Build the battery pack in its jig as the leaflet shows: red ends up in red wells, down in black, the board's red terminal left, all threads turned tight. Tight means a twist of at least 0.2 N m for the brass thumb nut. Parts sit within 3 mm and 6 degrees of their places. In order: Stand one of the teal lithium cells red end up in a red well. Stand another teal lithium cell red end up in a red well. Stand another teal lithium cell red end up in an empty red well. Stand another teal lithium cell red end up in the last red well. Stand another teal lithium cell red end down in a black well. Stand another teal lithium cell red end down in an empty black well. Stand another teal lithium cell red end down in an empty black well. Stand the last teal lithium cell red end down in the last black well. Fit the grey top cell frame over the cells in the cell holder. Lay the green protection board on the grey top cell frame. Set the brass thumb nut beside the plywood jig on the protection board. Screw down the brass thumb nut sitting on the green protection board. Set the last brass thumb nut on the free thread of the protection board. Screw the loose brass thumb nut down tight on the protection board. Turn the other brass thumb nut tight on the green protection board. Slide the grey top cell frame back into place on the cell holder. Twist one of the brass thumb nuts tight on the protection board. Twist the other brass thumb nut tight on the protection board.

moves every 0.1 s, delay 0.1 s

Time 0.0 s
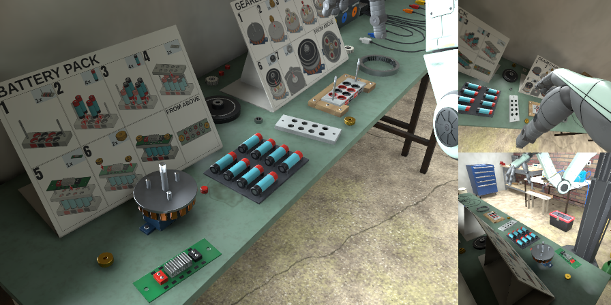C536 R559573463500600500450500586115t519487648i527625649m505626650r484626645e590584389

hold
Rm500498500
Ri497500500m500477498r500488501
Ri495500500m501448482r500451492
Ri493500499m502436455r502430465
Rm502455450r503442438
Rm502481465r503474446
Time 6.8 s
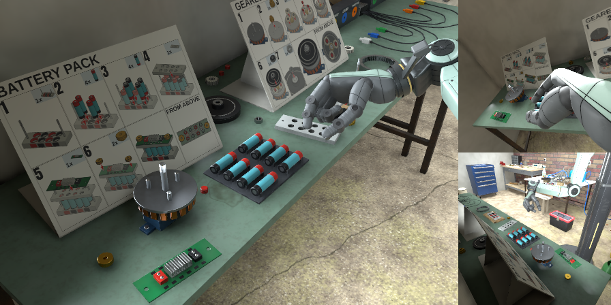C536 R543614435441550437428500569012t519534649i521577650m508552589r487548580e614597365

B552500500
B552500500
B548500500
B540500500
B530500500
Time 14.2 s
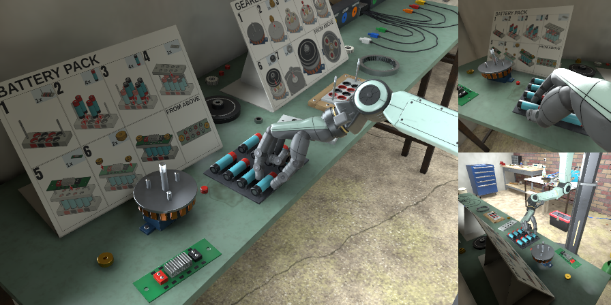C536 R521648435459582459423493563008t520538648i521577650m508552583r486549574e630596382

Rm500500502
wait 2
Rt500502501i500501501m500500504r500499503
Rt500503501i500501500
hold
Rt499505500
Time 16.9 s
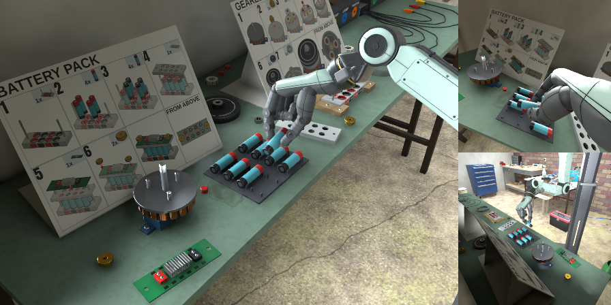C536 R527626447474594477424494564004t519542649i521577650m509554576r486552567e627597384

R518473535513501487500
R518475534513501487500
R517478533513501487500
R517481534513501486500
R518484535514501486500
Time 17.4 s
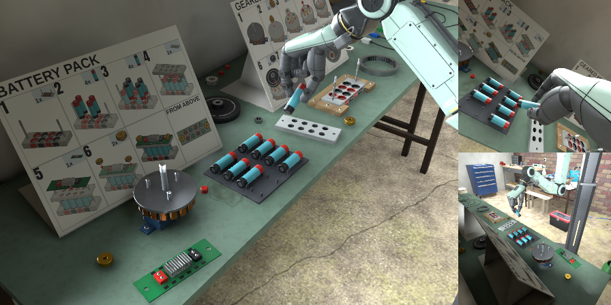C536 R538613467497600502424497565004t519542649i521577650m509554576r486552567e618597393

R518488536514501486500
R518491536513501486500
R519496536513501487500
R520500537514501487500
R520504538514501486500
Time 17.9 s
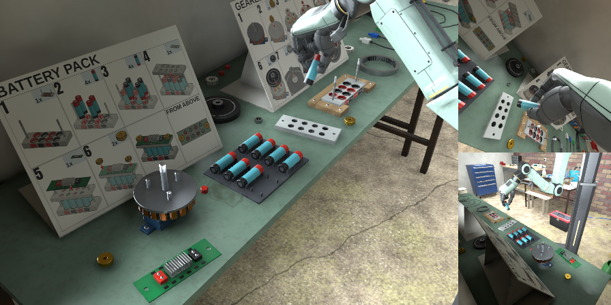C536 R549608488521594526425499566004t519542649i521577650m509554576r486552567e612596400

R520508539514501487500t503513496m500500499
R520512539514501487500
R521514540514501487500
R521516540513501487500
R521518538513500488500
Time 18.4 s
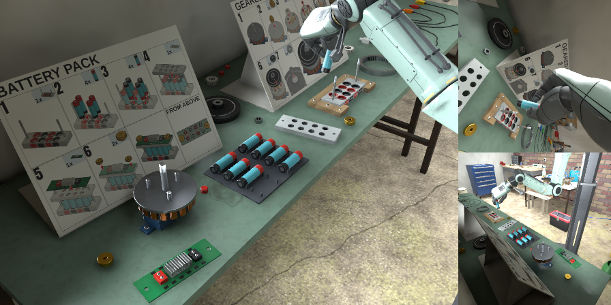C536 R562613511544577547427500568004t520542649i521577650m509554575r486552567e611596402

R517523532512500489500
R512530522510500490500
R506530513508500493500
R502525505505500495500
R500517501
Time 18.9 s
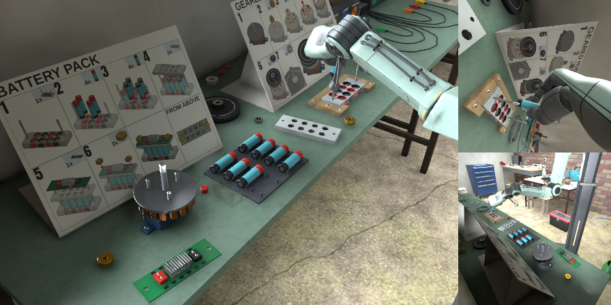C536 R569625524556559558428500570004t520542649i521577650m509554575r486552567e611596403

R500508499501499499500
hold
hold
hold
hold
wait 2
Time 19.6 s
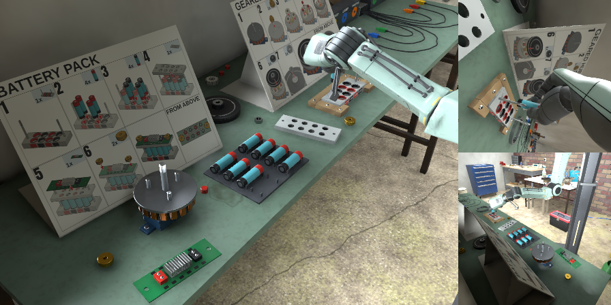C536 R569628524557557559428500569004t520542649i521577650m509554575r486552567e612596403

R501511501
R501521501
R501521500499500500500
R500517500
R500514500
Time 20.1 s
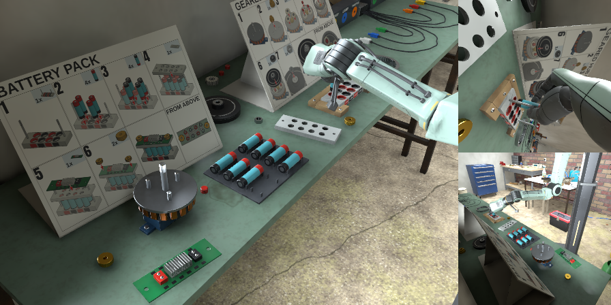C536 R569636524557557559428501569004t520542649i521577650m509554575r486552567e612596403

R500512500
R500511500
R500510500
R500506500
R500502500
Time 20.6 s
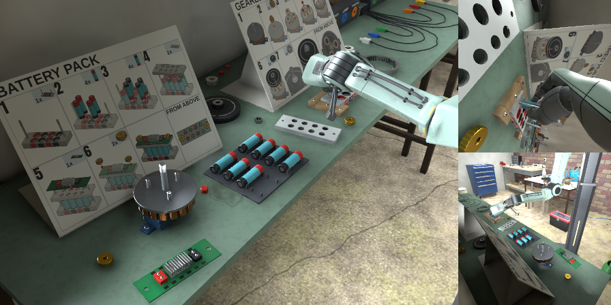C536 R569642524557558559428501569004t520542649i521577650m509554575r486552567e611596403

hold
hold
Rt501506498i501494498
Rt500499500i500499500
Ri500501500
hold
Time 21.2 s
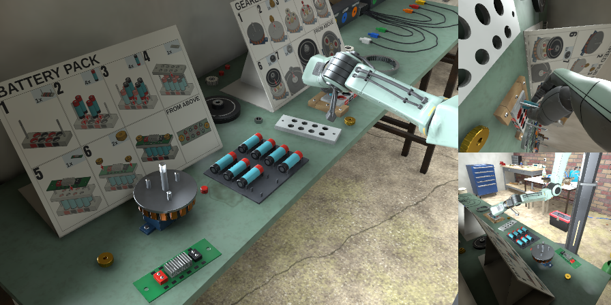C536 R569643524557558559428501569006t520541649i521577650m509554575r486552567e611596403

Rt500499500i500501500
R500500500i500501500
Rt500498500i499502500
hold
Rt500498500i500501500m500499502r500499502
Rt500496500i500499500m500499507r500498506
Ri500498500m500498509r500497508
Ri500498500r500498508
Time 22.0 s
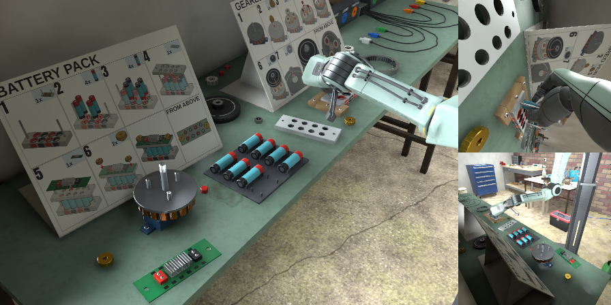C536 R569643524557557559428501569010t519537649i520580650m509553578r486550570e611596403

R500494500i500498500m499500503r500499506
R500484500m499500503r500500504
R500474500500500501500
R500467500499500502500m500500503
R498465495495500504500m500500503
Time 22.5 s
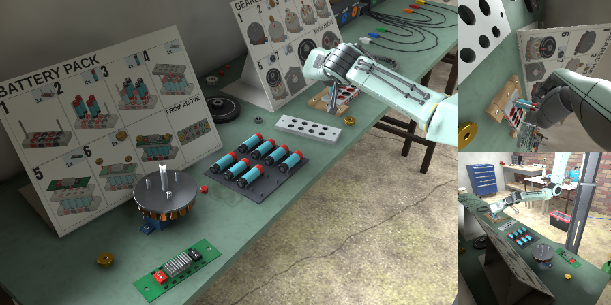C536 R569636524556558559427500569011t519535649i520578650m508551586r486548579e612596403

R493465488492500508500m500501502
R486473479489499511500m500501502
R480487470487499512500
R478497466487499512500
R478501466487499512500
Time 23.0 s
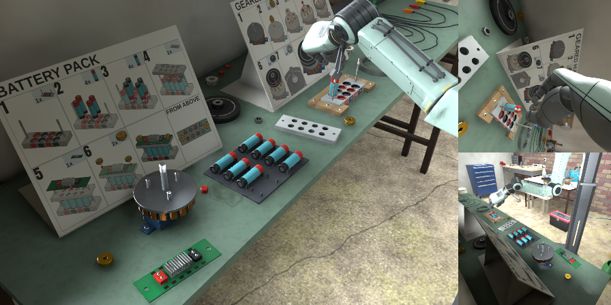C536 R563622515545575549426500568011t519535649i520578650m508552589r486548579e612596402

R479502468486499513500
R480502469486499513500
R480503469486499513500
R480503469486499513500
R480503470486499513500
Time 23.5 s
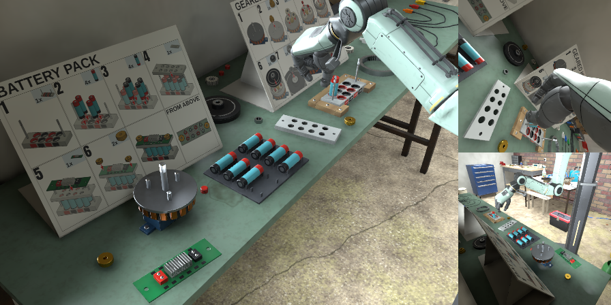C536 R551623496524593529425499566011t519535649i520578650m508552589r486548579e614597400

R481503471486499513500
R481504471485499514500
R481504470485499514500
R481504470486499513500
R480504470486499513500
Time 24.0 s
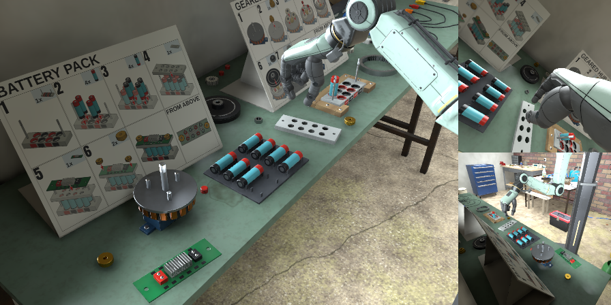C536 R539625478499600504424497564011t519535649i520578650m508552589r486548579e616597397

R480504469486499513500
R480505468486499513500
R479507468486499513500
R478511467487499514500
R480517470487499513500
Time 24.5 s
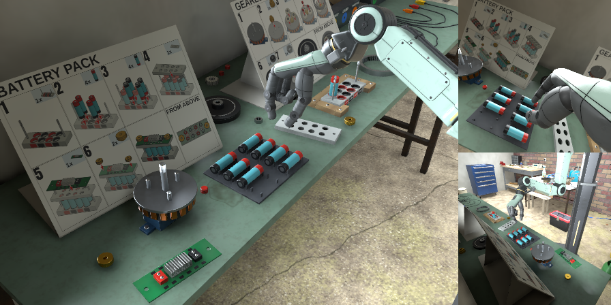C536 R527627460476595478423495563011t519535649i520578650m508552589r486548579e619597392

R483522476488500511500
R487524483491500509500
R492521490494500506500
R496514495496500504500
R499506498
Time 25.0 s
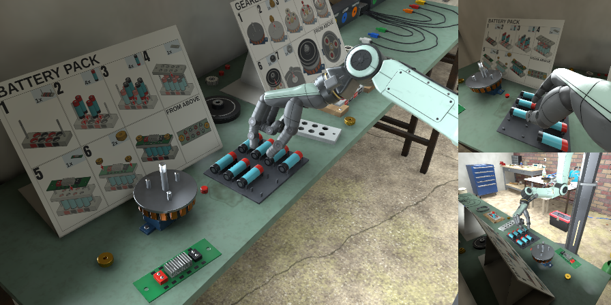C536 R518637447460583461423493564011t519535649i520578650m508552589r486548579e623597389

hold
hold
hold
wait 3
R496509496
R493517492
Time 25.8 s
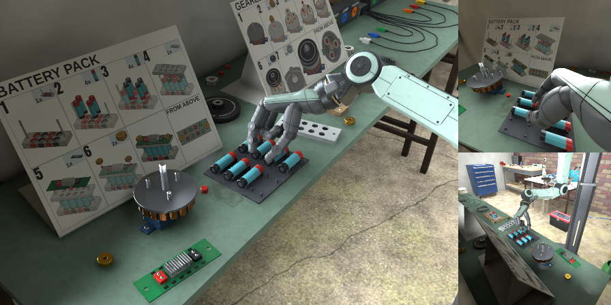C536 R517639446459582460423493564011t519535649i520578650m508552589r486548579e623597388

R493518492
R494516493
R496514494
R497511495
R498507497
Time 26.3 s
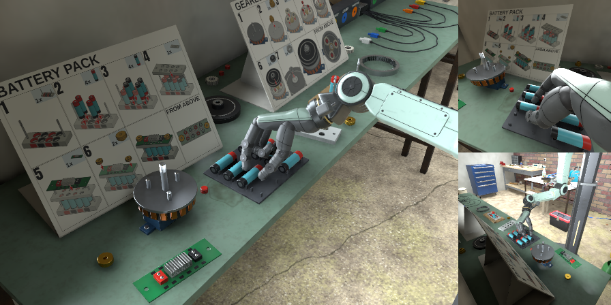C536 R514648442459582459423493564011t519535649i520578650m508552589r486548579e623597388

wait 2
Rt500502500i500498500
Rt500505500i501495500
hold
Rt500506500i500499500
Rt499505500
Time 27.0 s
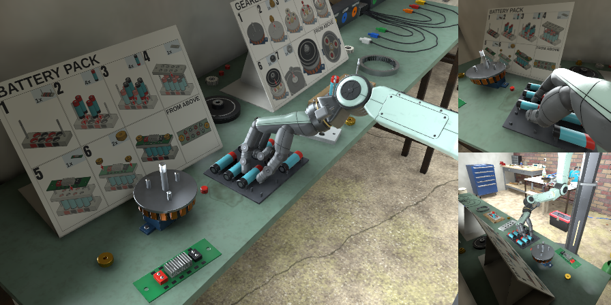C536 R513649442459582460423493564007t520538649i521576651m508552590r486548579e623597388

Rt499501499i500497499
Rt500505498i501491498m500500499r500500499
Rt500509497i502487497m500499496r500500496
Rt500510497i502487496
Rt500512496i502487496m500500496r500500496
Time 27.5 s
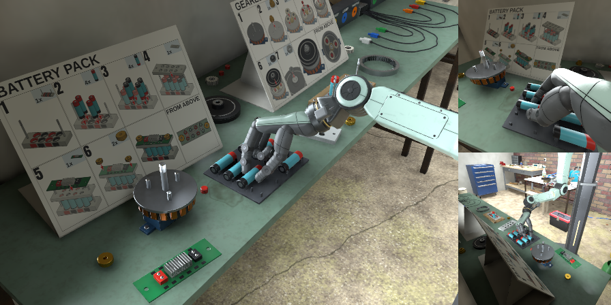C536 R513649442459582460423493564004t520540649i521574650m508552587r486549577e623597388

Ri502487496m500500496r500500497
Rm500500496r500500497
Rt501512497m500500496r500501497
R500498499500499500500
R500489499m500500496r500501497
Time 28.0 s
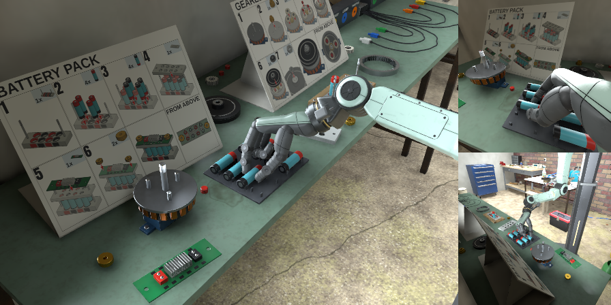C536 R513649442459582460423493564004t520540648i521574650m508552581r486549572e623597388

R501479500501499500500
R503473503505497500500m500501497r500501497
R506471507509494500500t500508498i501491498m500501498
R511474514512491501500t501509497i502489497m500501498r500502498
R516479520513490501500t501511497i502488497m500501499
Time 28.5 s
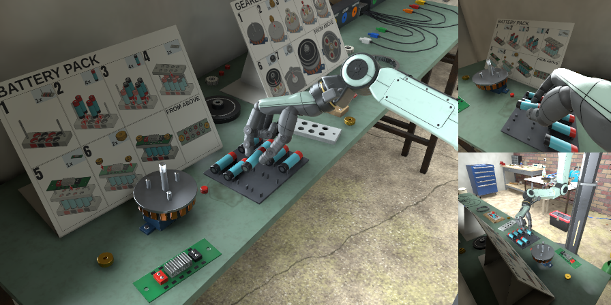C536 R516637444461586465419487557005t520540649i521574650m508553577r486551568e623597388

R520484525514490501500t501512496i502487496
R522489526514490501500
R522491525514490501500
R521492525515490500500
R520492524515489500500
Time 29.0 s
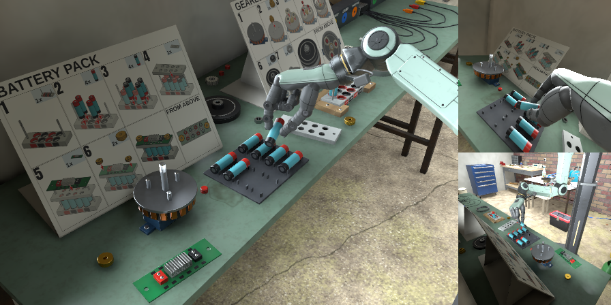C536 R527629458464592483411471535005t520540648i521574650m508554576r486552567e621597390

R520493523515489500500
R520493523515490501500
R520493523515490501500
R520493523515490500500
R520493522514490500500
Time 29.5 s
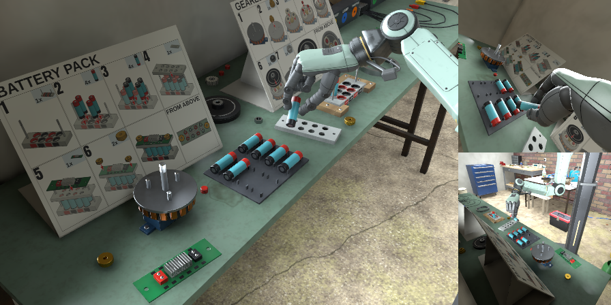C536 R538625473464593503407463506005t520540648i521574650m508554576r486552567e619597394

R520493522514490500500
R520494522515490500500
R520494523515489500500
R520494523515489500500
R520493523515490501500
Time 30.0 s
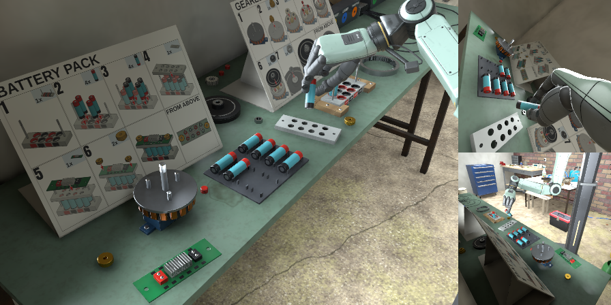C536 R549622486460589522409465477005t520540648i521574650m508554576r486552567e618596402

R520494522515490501500t502513497
R521494523515490500500
R521494524514490500500
R521494525514490500500
R522493525515490500500
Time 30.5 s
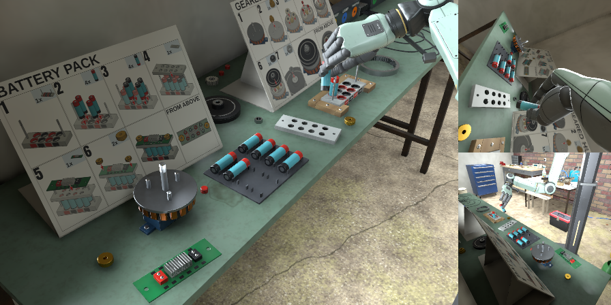C536 R560618500452579538418473450005t520540649i521574650m508554576r486552567e619595412

R523493525515490500500t501509497i501491497
R523494526515490501500t502507498i501493498
R524496528515490501500t501509497i501491497
R524500527514491500500t501508498i501492498
R518510521512492500500t501506498i501494498r500499501
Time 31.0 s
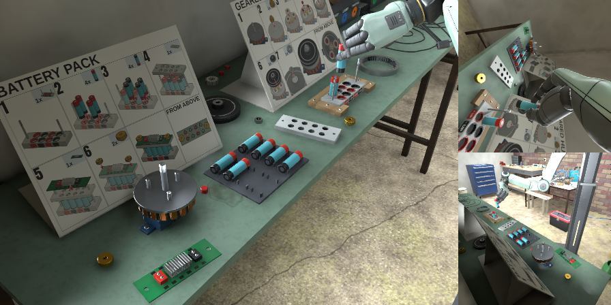C536 R573614515441565548430489429005t520540649i521574650m508554576r486552567e622591426

R512519514510493500500t501508498i501493498
R506520507507495499500t501509498i502491498
R502517502505497499500t501510497i502490497
R500509500t501511497i502488497r500501500
R500503499t501510497i501489497
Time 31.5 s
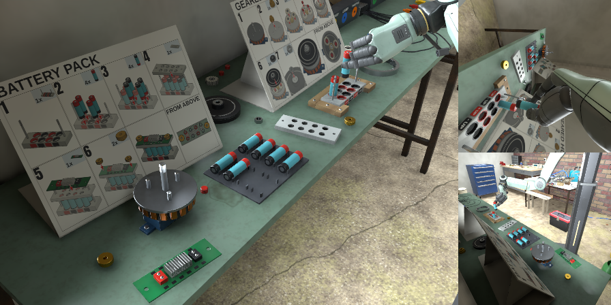C536 R577623521436557551438500422005t521540649i522574650m508554576r486551568e624588432

Rt500508498i500491498
Rt500505499i500494498
Rm500500501r500499501
Rm500500502
Rr500499502
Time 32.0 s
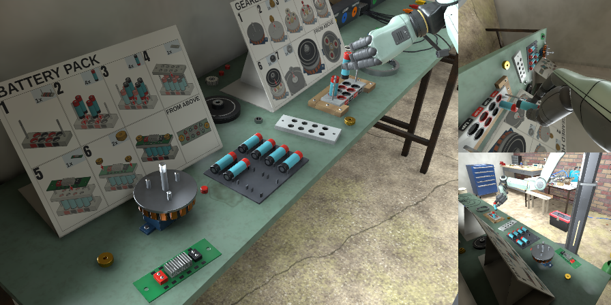C536 R577623521436558551438500422006t521539649i521574650m508554576r486551568e624588432

hold
hold
R500509500501500501500
R500520499
R500525499
R500525499t500508498i501493498
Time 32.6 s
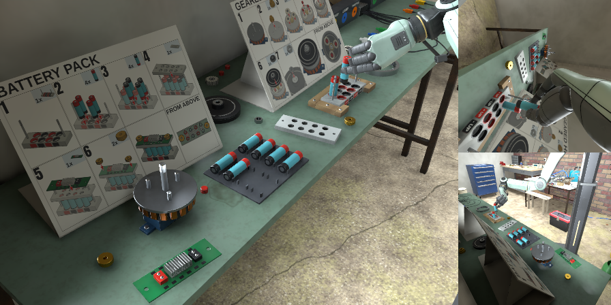C536 R577628521436556552438500422006t521539649i521574650m508554578r486551570e624588432

R500521500t500509498i501492498r500500499
R500516500t500510497i501491497m500500499r500501498
R501512500t501511497i502489497
R501510499t501510497i502490497m500500498
R500510500t501505499i501494499m500500499
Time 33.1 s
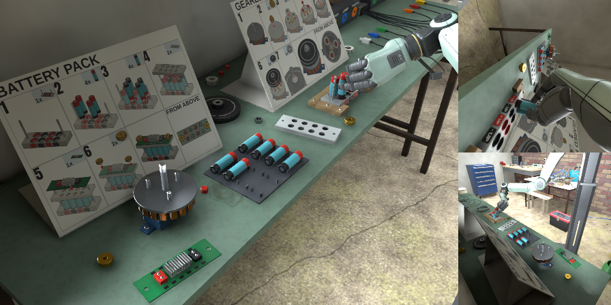C536 R577638521435556552438500422005t520540649i521574650m508554577r486552568e624588433

R500509500m500500501r500499501
R500505500t500505498
R500502500500501500500m500500502
hold
hold
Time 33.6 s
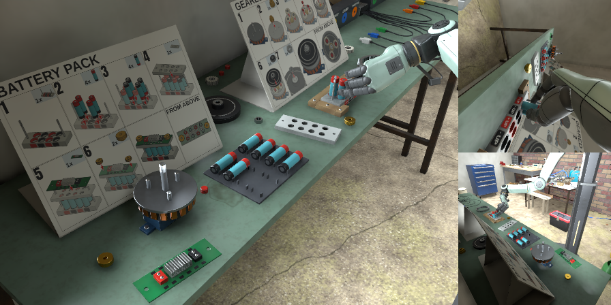C536 R577642521436556552437500422006t521539648i521574651m508554577r486551569e624588433

hold
Rt500504499i500496498r500500501
Rt500501500i500498500r500500501
Rt500499500i500501500r500500499
Rr500500499
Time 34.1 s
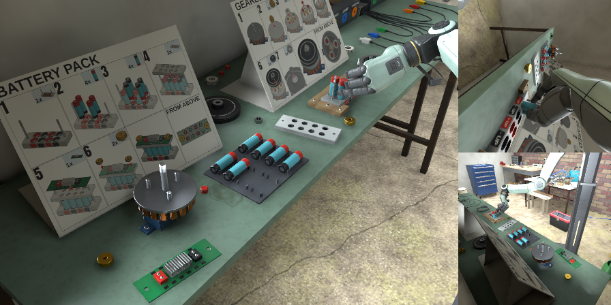C536 R577642521436556552437500422006t520539648i521575650m508554578r486551570e624588433

Rt500499500i500501500
Rt500499500i500501500
Rt500497500i500503500
hold
Rm500500502r500499503
